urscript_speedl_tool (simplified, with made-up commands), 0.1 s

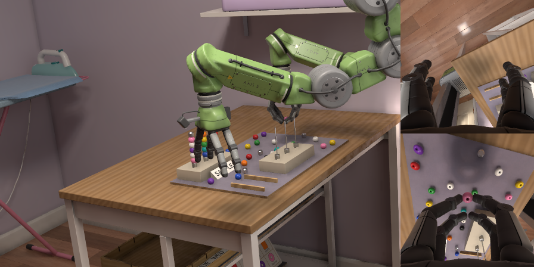R 219 573 2130, -1 100 1, 93 1 -38, 15, tips 18 -14 146, 18 16 147, -18 9 144, -18 -8 144. L -14 519 1580, 1 100 0, -43 0 90, 126, tips 18 74 147, 18 -74 147, -18 -74 147, -18 74 147. Base. Camera 676, -3 27 96, 99 11 0

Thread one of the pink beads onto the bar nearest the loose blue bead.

right: speedl(in_tool([-0.194, 0.014, -0.107, -0.02, 0.02, -0.54]), a=5)
right: rq_move(254)
right: set_thumb([0.000, 0.000, 0.000])
right: set_index([0.000, 0.000, 0.000])
right: set_middle([0.000, 0.000, 0.000])
right: set_ring([0.000, 0.000, 0.000])
left: speedl(in_tool([0.000, 0.000, 0.000, 0.00, 0.00, 0.00]), a=5)
left: rq_move(0)
left: set_thumb([0.000, 0.000, 0.000])
left: set_index([0.000, 0.000, 0.000])
left: set_middle([0.000, 0.000, 0.000])
left: set_ring([0.000, 0.000, 0.000])
set_base([0.000, 0.000, 0.00])
